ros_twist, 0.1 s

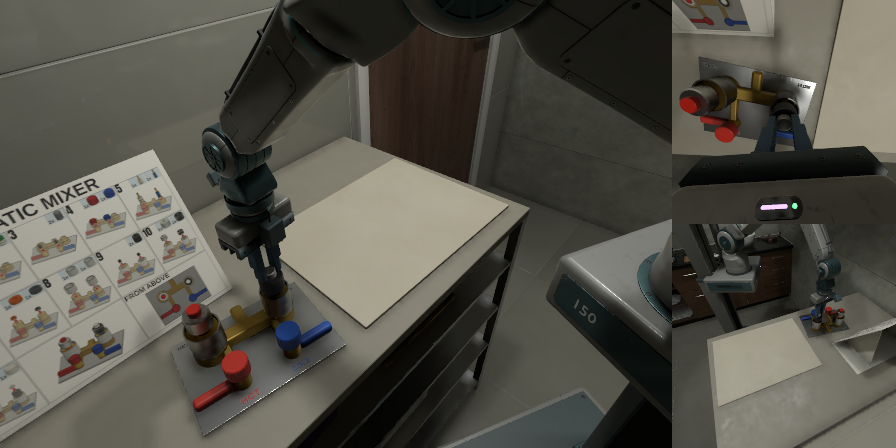R 535 -337 124, 1 0 -100, -85 -53 -1, 21. Base. Camera 542 142 571, -21 -76 -62, -94 32 -8

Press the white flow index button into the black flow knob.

twist: {linear: {x: -0.007, y: -0.007, z: 0.040}, angular: {x: 0.00, y: 0.00, z: 0.00}}
gripper: {position: 0.000}
cmd_vel: {linear: {x: 0.000, y: 0.000}, angular: {z: 0.00}}
